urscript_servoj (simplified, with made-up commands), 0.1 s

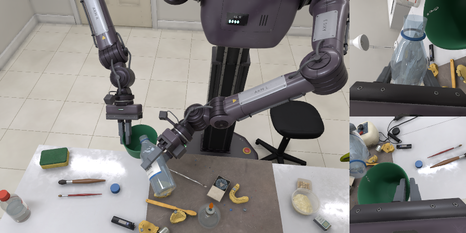R joints 66 102 -116 128 0 -22 -86, 386 -366 149, 65 8 -76, -8 -98 -17, 9. L joints 77 -8 -126 79 11 -45 -164, 502 -265 183, 68 -63 -38, -31 22 -92, 57. Torso joints 802. Camera 939 -147 913, -66 -6 -75, -10 100 0
right: servoj([1.1499, 1.7889, -2.0295, 2.2270, 0.0024, -0.3794, -1.4972])
right: rq_move(235)
left: servoj([1.3365, -0.1387, -2.2007, 1.3741, 0.1996, -0.7900, -2.8624])
left: rq_move(123)
set_torso([0.802])

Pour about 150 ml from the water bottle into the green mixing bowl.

right: servoj([1.1500, 1.7903, -2.0298, 2.2274, 0.0033, -0.3772, -1.4972])
right: rq_move(240)
left: servoj([1.3475, -0.1519, -2.2160, 1.3747, 0.2084, -0.8136, -2.8786])
left: rq_move(134)
